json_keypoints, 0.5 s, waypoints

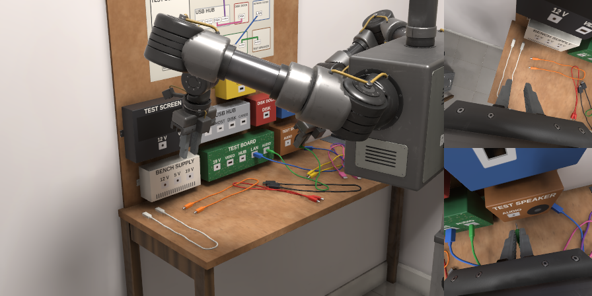R 554 -315 71, 57 -11 -81, -18 -98 0, 9. L 538 238 216, 26 -3 -97, -9 -100 0, 26. Base. Camera -486 1358 780, 59 -73 -35, -78 -63 -2
{"right": {"points": [485.0, -301.9, 168.5, 556.4, -301.1, 71.0, 551.2, -329.1, 71.1]}, "left": {"points": [507.5, 241.1, 331.8, 536.4, 215.1, 215.9, 540.6, 261.1, 215.9]}, "base": [0.0, 0.0, 0.000]}

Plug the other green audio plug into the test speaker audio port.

{"right": {"points": [495.3, -302.5, 169.1, 566.3, -303.5, 71.6, 561.9, -327.6, 71.7]}, "left": {"points": [507.8, 241.2, 331.6, 536.6, 215.2, 215.7, 540.9, 261.2, 215.7]}}
